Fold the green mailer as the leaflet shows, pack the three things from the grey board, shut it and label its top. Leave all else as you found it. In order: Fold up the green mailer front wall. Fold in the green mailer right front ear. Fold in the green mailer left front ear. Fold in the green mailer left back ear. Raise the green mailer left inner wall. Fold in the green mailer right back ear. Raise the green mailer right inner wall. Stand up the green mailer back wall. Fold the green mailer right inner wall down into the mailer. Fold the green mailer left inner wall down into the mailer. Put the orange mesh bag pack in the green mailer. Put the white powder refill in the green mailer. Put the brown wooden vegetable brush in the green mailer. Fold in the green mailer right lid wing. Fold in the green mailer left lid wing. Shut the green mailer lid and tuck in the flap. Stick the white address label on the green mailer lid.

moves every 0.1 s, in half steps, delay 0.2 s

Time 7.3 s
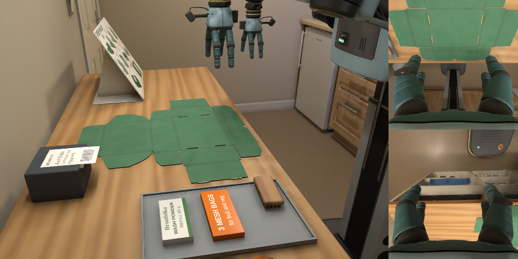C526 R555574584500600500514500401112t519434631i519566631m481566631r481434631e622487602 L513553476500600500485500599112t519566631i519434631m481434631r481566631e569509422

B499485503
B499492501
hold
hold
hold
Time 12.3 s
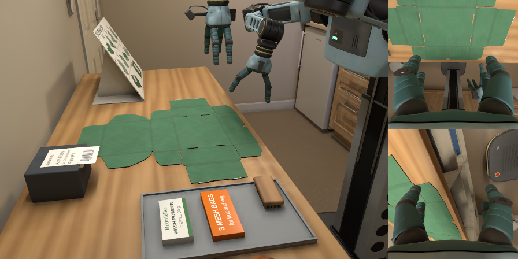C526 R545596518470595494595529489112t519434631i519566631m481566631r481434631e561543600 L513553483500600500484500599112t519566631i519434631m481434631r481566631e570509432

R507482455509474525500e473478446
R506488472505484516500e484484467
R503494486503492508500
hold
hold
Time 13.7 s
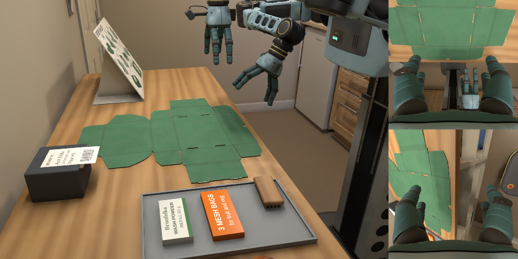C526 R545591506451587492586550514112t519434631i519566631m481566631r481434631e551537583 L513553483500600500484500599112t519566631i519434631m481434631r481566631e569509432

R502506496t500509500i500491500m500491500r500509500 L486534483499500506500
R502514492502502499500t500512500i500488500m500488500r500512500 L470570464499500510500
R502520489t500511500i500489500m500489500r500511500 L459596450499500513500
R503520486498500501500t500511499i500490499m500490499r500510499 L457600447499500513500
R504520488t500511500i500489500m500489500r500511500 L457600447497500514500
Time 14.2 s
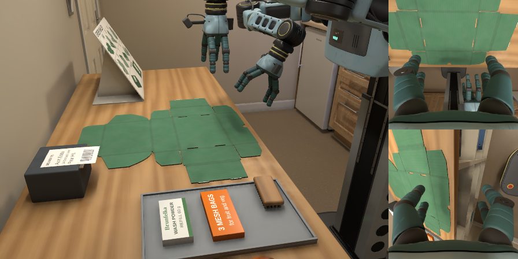C526 R546592506451587493586549513098t519443631i519557632m481557632r481443632e551537582 L510561480497600499484500599112t519566631i519434631m481434631r481566631e569512430

R505520490t500511495i500489497m500489497r500511497 L456600450498500515500
R505520492t500513488i500488491m500488491r500512491 L457600451498500515500
R504518491t500517482i500486485m500486485r500514485 L456600450498500515500
R502518489t500514485i500485483m500485483r500515483 L456600450498500515500
R505518490t500510489i500487486m500487486r500513486 L459594450497500514500
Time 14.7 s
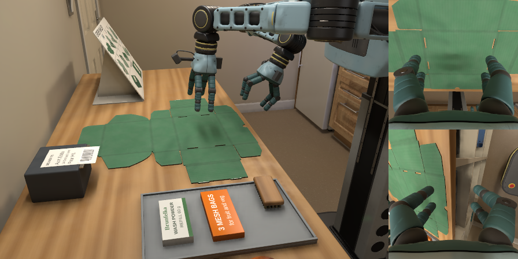C526 R546597503451587492586550513064t519461624i519541627m481541627r481459627e551540580 L499584468487599498484500599112t519566631i519434631m481434631r481566631e568522425

R505512492t500503496i500491490m500491490r500509490 L471564466
R503506498t500502497i500496496m500496496r500504496 L488530484499500506500
Ri500498497m500498497r500502497
Rt500503498i500497499m500497499r500503499
Rt500501500i500499500m500499500r500501500
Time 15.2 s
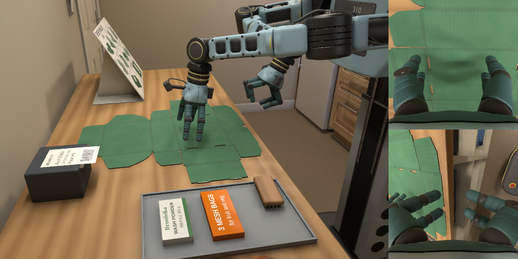C526 R546600501451587492586550513036t519474610i519526611m481526611r481474611e550542578 L491599460480598497484500599112t519566631i519434631m481434631r481566631e568531424

Ri500499500m500499500r500501500
Ri500501500m500501500r500499500
R500498500501500502500 L504498500
hold
hold
hold
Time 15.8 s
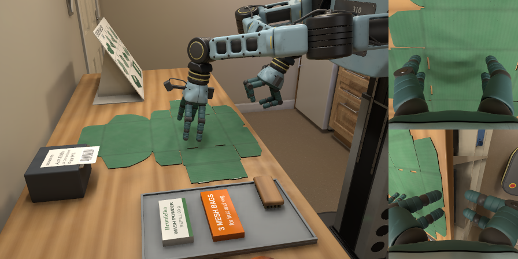C526 R546600502450586492585550513034t519475610i519525610m481525610r481475610e550542578 L491599460480598497484500599112t519566631i519434631m481434631r481566631e568531424

R503502498 L501512502
R504506495 L500528500
R504510495 L500534500500502500500
R504510495 L501530502
R504508495 L503522501
R504508495 L507516500
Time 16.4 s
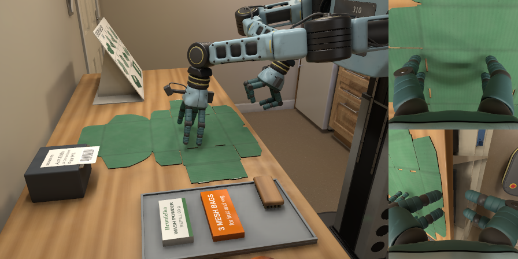C526 R546601501450586492585550513034t519475610i519525610m481525610r481475610e550543577 L491603460480598497485500599112t519566631i519434631m481434631r481566631e568533425

R501508494 L524510501501500494500
R501510494 L544512505502500489500
R501510494 L555512508502500485500m500502501
R503510493 L558510508502500485500r500497501
R504508495 L558510508503500482500m500505502r500496502
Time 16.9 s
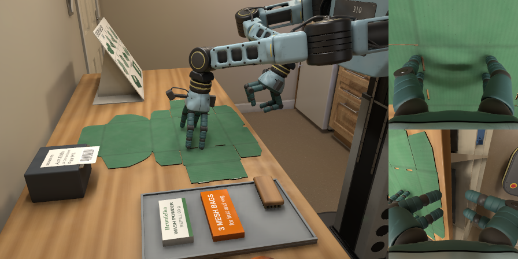C526 R547603500450586492585550513034t519475610i519525610m481525610r481475610e550544575 L494606461482598497485500599112t519566631i519434631m481431630r481568630e568534424

R502508496 L555510508503500482500m500506502r500495502
L554510506503500482500m500507503r500494503
R501502497 L552510507502500485500m500507503
L538508504502500489500m500507503r500493503
Lm500508503r500493503
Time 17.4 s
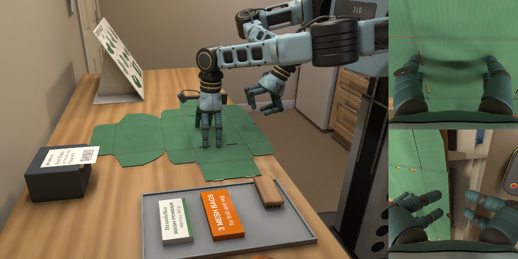C526 R547606499450586492585550513034t519475610i519525610m481525610r481475610e550545574 L506606463495600499485500599112t519566631i519434631m481431630r481569630e570534420

Lr500493502
hold
Li500502501m500507503r500493503
R500502500 L507510500
R493514500 L507514500t499499501m500507503
R485528498500502500500 L504520500r500493502
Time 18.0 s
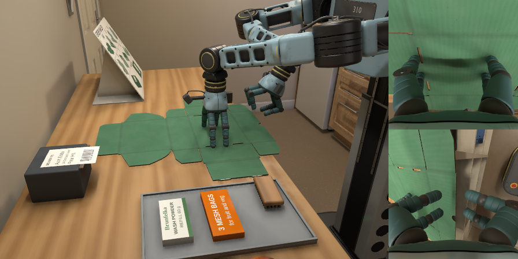C526 R547606499450586492585550513034t519475610i519525610m481525610r481475610e550545574 L510606463499600500485500599112t519567631i519433631m481433631r481567631e570534418

R476536496 Lt499498501i500503501m500508503
R469536496 L504520500499500498500
R461524494
R458508494 Lm500509503
R465486494e496482500
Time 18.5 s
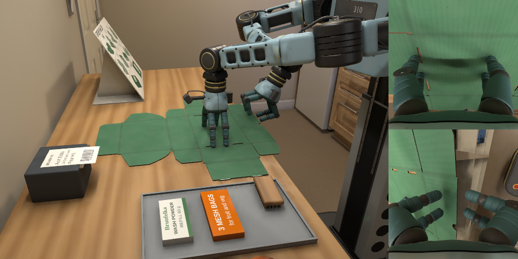C526 R543611498450586493585550513034t519475610i519525610m481525610r481475610e551548574 L510606463499600500485500599112t519567631i519433631m481433631r481566631e570534419

R478468495 Li500504502
R485452498 Lm500509503
R485442498 Lt500497500r500493503
R476438496i500499499m500499499 Li500505502m500510503
R467442493
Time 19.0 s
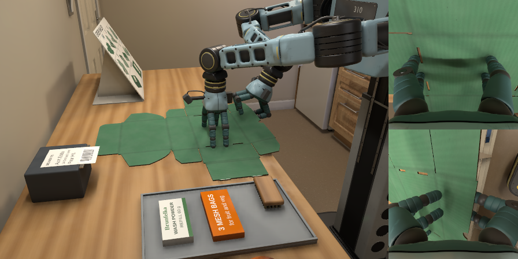C526 R536608497450586493585550513035t519475610i519526610m481526610r481475610e550544574 L510606463499600500485500599112t518567631i519433631m481433631r481566631e570534419

R455448493i500498498m500498498 Lr500492503
R447456491i500497498m500497498
R441468490 Lt500497502i500506502
R439480489i500497497m500497497
R439494489m500497497
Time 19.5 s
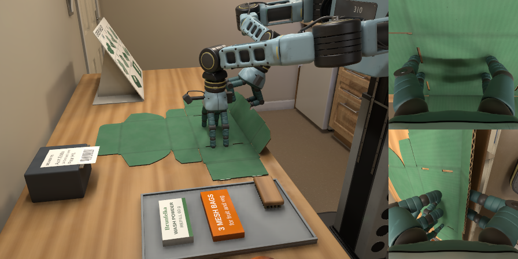C526 R528597496450586493585551513035t519475610i519526611m481527611r481475610e549539575 L510606463500600500485500599112t519566630i519433631m481434631r481567631e570534419

R440504491 Lr500491503
R448512493
R456516495m500498498 Lm500510504
R469518496i500501501m500498499 Li500506502
R479516497
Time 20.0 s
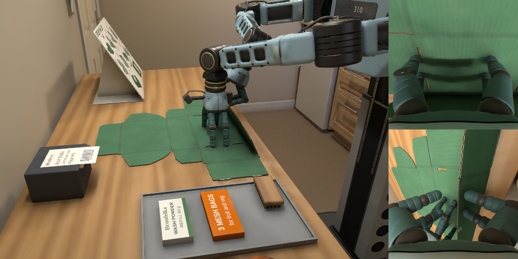C526 R515595494450587493586550513032t519475610i519524608m481525609r481475610e549538573 L510606463499600500485500599112t519566631i519433631m481434631r481567631e570534419

R487510499i500501502 Lr500491503
Rm500500501 Lt499497502
Ri500501502
Ri500501502
R497504499 Lt499496501
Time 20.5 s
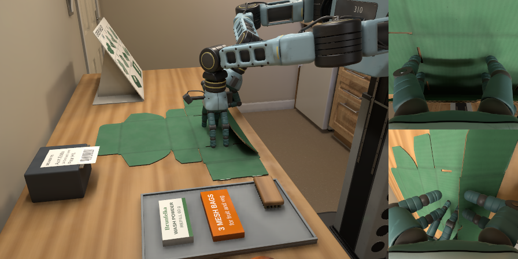C526 R511597494450586493586550513033t519475610i519524608m481523608r481475610e549539572 L510606463499600500485500599112t519566631i519434631m481434631r481566631e570534419

R500502500i500501502m500501502
R513492501e500490507 Lt500496501r500491503
R531480504i500502502e500486512
R546472506m500502502e500482512 L506520498
R555468508 Li500506503
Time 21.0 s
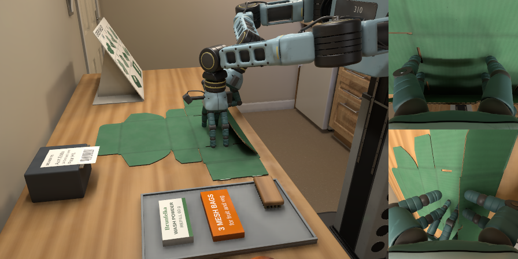C526 R512596494450586493585550512033t519475610i519525610m481524609r481475610e549539572 L510606463499600500485500599112t518566631i519434631m481433631r481566631e570534419

R560468509i500500499
R564470511501500497500t500495504i500504503m500505504r500496504 L506516498m500511503
R562478527502500489500t500489509i500512509m500515510r500487510 L506498498r500491503
R557486542504500481500m500517511 L509480499i500507502
R556490554504500473500t500491507m500509507 L522474498
